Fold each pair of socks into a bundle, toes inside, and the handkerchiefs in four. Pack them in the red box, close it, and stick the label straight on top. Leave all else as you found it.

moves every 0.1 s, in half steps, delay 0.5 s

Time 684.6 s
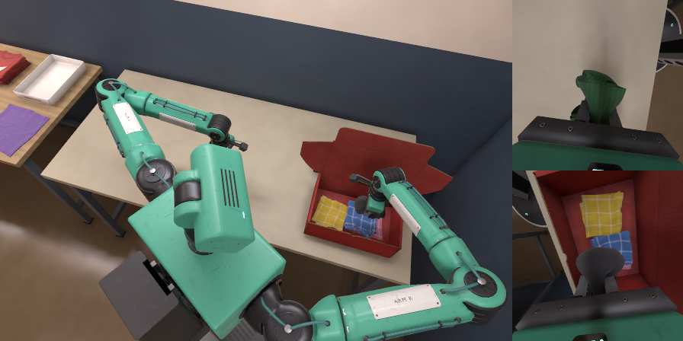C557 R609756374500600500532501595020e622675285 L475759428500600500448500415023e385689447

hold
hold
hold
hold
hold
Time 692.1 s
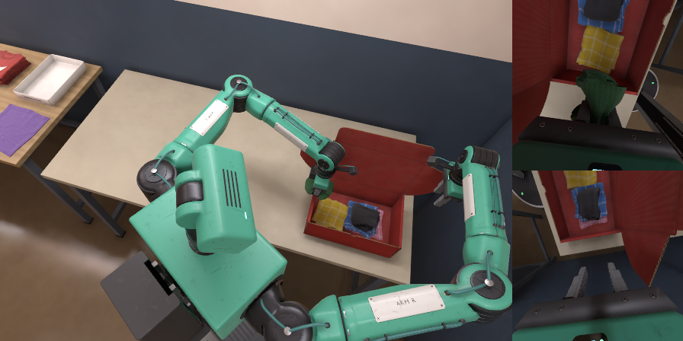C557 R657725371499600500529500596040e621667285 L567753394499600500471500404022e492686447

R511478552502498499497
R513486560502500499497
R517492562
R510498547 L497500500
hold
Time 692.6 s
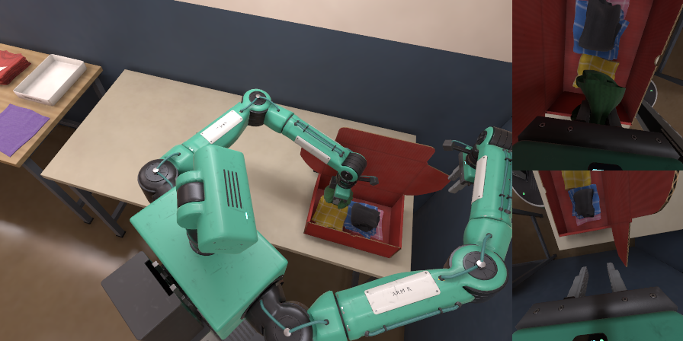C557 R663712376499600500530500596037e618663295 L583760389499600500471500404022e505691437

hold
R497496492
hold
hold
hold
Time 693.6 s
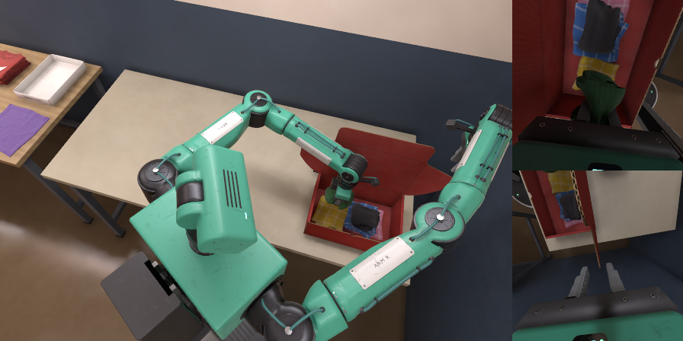C557 R668708391500600500530500596034e608666320 L584761389500600500471500404022e506691436

L497498500
hold
L500512497
L506540495
L511560494
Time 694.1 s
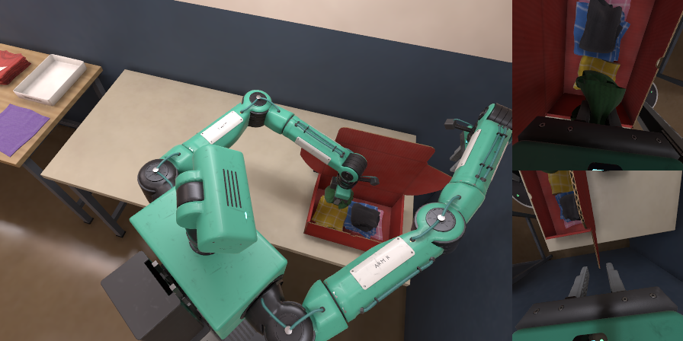C557 R667708392500600500530500596034e608666319 L584761389500600500471500404022e505691437

L509562496e512536483
L505554496e512526486
Re490504517 L500546497
L499544498
L499538498
L497538500
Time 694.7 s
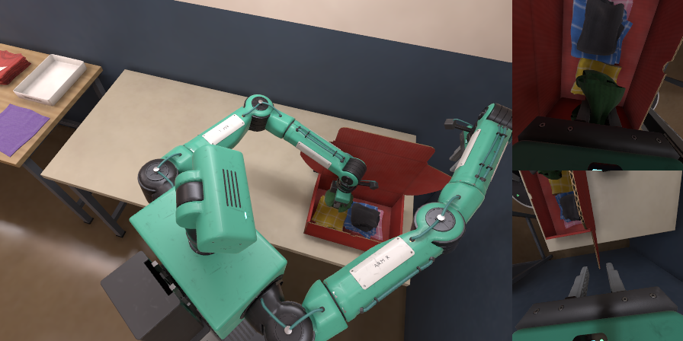C557 R667708392500600500530500596034e608666319 L585768389500600500471500404022e507696435

L498534501
L497530500
L497526500
L497518500
hold
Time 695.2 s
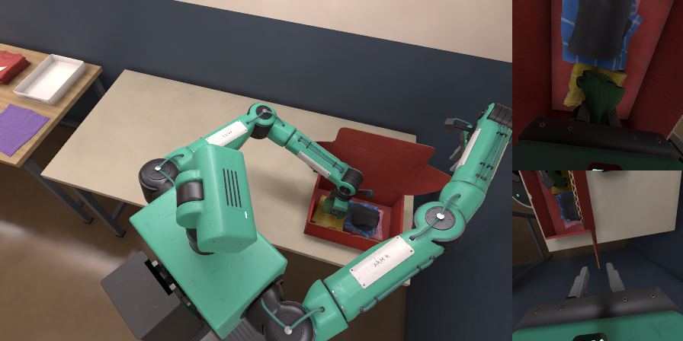C557 R667708392500600501529499596034e608665319 L587782388500600500471500404022e509703432

hold
hold
hold
hold
L499498498
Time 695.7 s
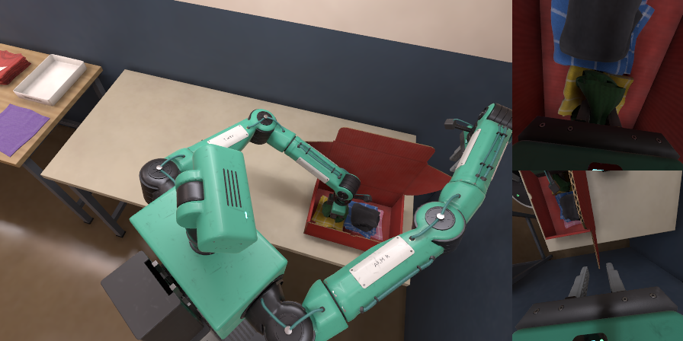C557 R667708392500600500529500596034e608665319 L587790388500600500471500404022e509708431

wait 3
L497494500500500500538
L497492500500500500540
L497492500500500500540
L497494500500500500540
L497494500499500498539
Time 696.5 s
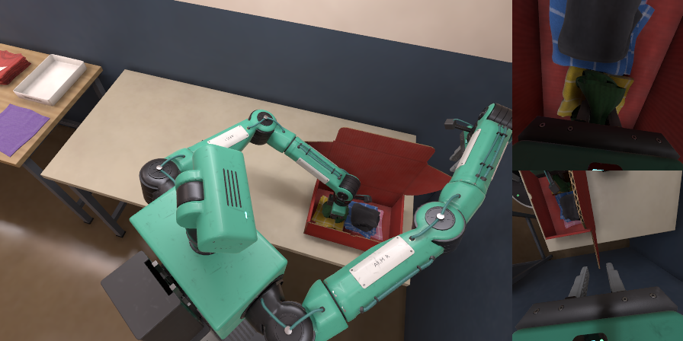C557 R667708392500600500530500596034e608665319 L587790388500600500471500404022e509708431

L497494500
hold
hold
hold
L498476501
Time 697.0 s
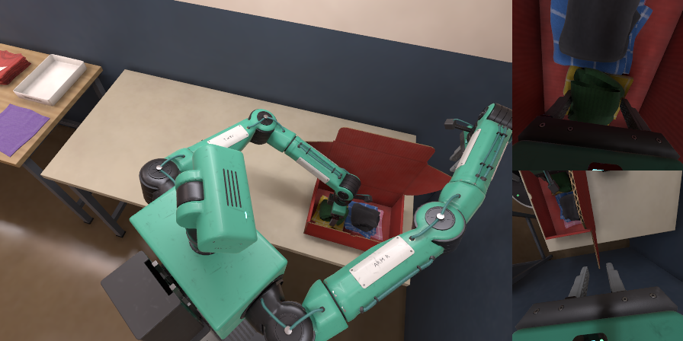C557 R667708392500600500530500596034e608665319 L587789388500600500471500404100e509707431

L497452500
L496442501
L494442502e502466506
L494440502
L493440500
L488440501
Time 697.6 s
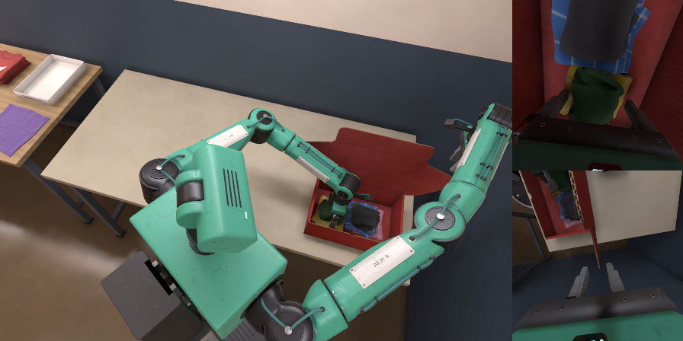C557 R667708392500600500530500596034e608665319 L587787388500600500471500404108e509706432

L484438502
L482436503
L481440502501500502500
L487462502e496474505
L493486500e500488500
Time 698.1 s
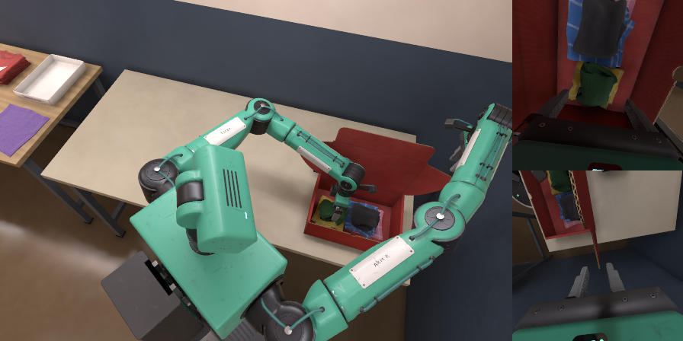C557 R667708392500600500530500596034e608665319 L586771388501600500471500404108e507697434

hold
hold
L470482510500500500488
L442464519500500500475
L434454522
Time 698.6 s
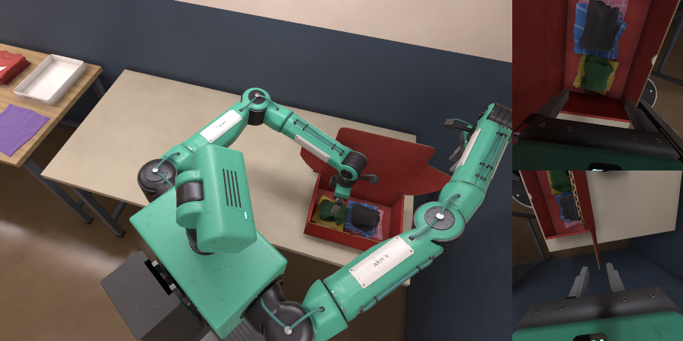C557 R667708392500600500530500596034e608665319 L582757389500600500471500404108e504689438

L436452521500500500487
L442452519
L449446518498500501490
L452440519e458468521
L453434520500500500490e459464518
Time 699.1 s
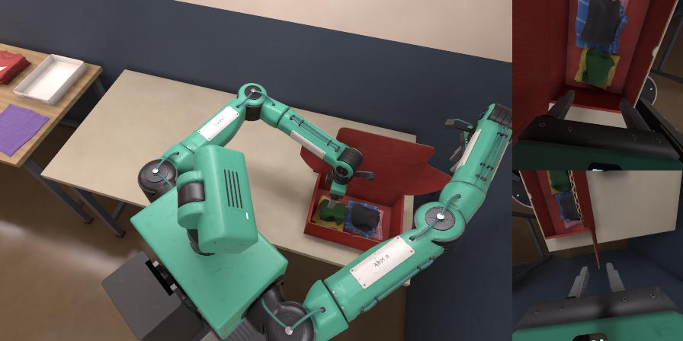C557 R668708392500600500530500596034e608665319 L577753391500600500471500404083e500687441

L458430521e459464516
L462428523501500502490
R495498496 L471428524
L478430527
L486436528
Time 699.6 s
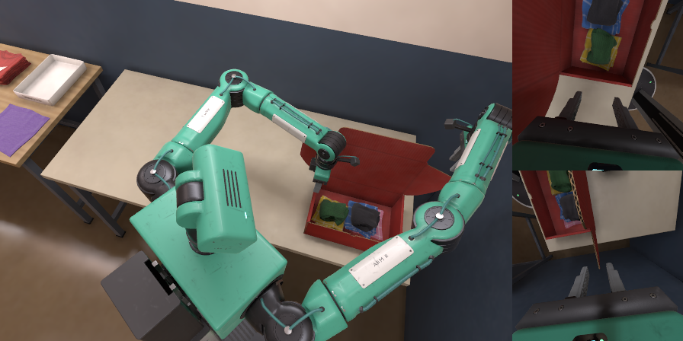C557 R667708392500600500530500596034e608665319 L562739396500600500471500404060e486679450

L494442532500500500495
L502452539
L506462545e488486501
L510476550e491492502
L515486556500500500500e494500502
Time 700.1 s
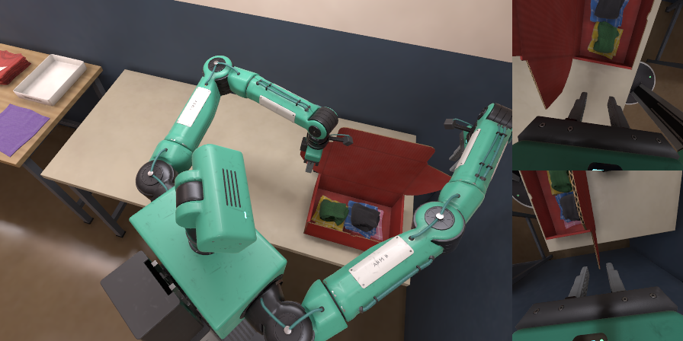C557 R667708392500600500529500596034e608665319 L553720403500600500471500404040e475670453

L519494566e497506502
L519496568
L511498544
L504498515
hold
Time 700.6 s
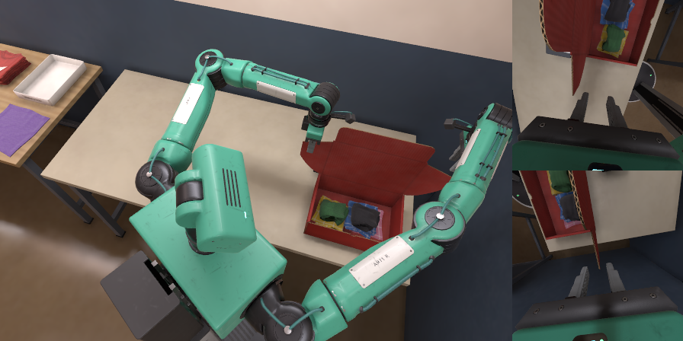C557 R667708392500600500529500596034e608665319 L554709414500600500471500404035e471665454

hold
hold
hold
hold
L500498497
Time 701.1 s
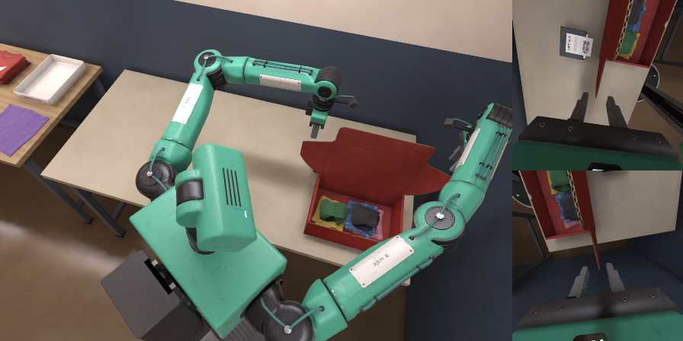C557 R667708392500600500529500596034e608665319 L558708427500600500471500404035e470666454

L499498496
hold
hold
hold
R501516494500500500496 L493516500500500500495
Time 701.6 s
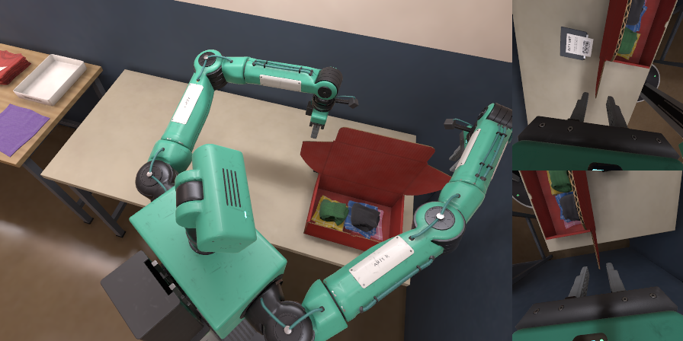C557 R667708392500600500530500596034e608665319 L558708427500600500471500404035e470666454

R507534492500500500490 L488534501500500500489
R508546494 L488542501
R505546496500500500495 L492542499500502500495
R499552496 L493550498
R496554495500502500495 L496556498500500500495e501526504
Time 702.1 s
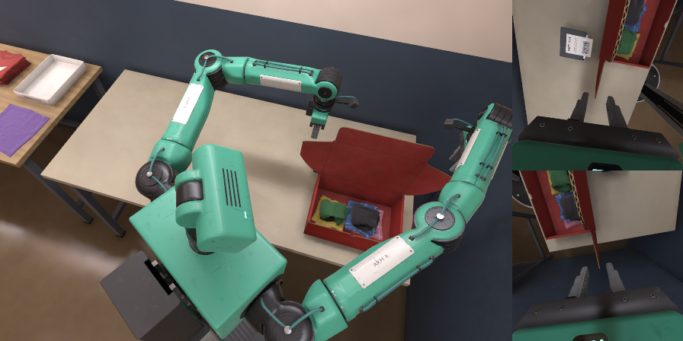C557 R667708392500600500529500596034e608665319 L558708427500600500471500404035e470666454

R495550496 L497552500e502522503
R495540496 L499538498
R495522496 L496522498
hold
hold
